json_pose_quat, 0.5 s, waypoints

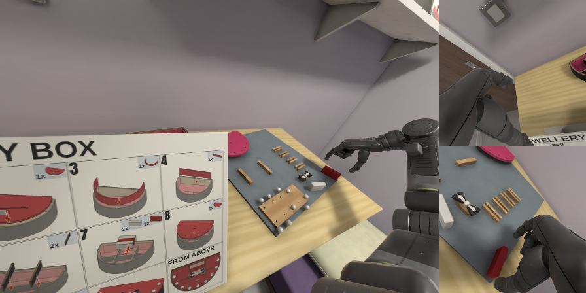R 241 -758 84, 0 0 -100, 98 20 0, 51, tips 15 1 124, 15 92 126, 6 44 75, -10 40 66, -21 39 60. L 510 84 405, 0 0 -100, -100 0 0, 96, tips 15 12 123, 23 -106 124, 6 -106 125, -10 -40 67, -21 -39 60. Base. Head -38 22. Camera 229 -60 389, 57 -57 -59, -59 -78 19
{"right": {"position": [0.241, -0.758, 0.084], "rotation": [0.001, -0.633, -0.774, -0.002], "gripper": 0.051, "thumb": [0.015, 0.001, 0.124], "index": [0.015, 0.092, 0.126], "middle": [0.006, 0.044, 0.075], "ring": [-0.010, 0.040, 0.066], "little": [-0.021, 0.039, 0.060]}, "left": {"position": [0.510, 0.084, 0.405], "rotation": [0.001, 0.707, -0.707, -0.001], "gripper": 0.096, "thumb": [0.015, 0.012, 0.123], "index": [0.023, -0.106, 0.124], "middle": [0.006, -0.106, 0.125], "ring": [-0.010, -0.040, 0.067], "little": [-0.021, -0.039, 0.060]}, "base": [0.000, 0.000, 0.000], "head": [-0.670, 0.387]}

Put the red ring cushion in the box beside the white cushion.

{"right": {"position": [0.241, -0.763, 0.045], "index": [0.015, 0.092, 0.125], "ring": [-0.010, 0.040, 0.067], "little": [-0.021, 0.039, 0.059]}, "left": {"position": [0.510, 0.083, 0.405], "rotation": [0.000, 0.707, -0.707, 0.000], "middle": [0.005, -0.106, 0.125], "ring": [-0.010, -0.040, 0.066]}}
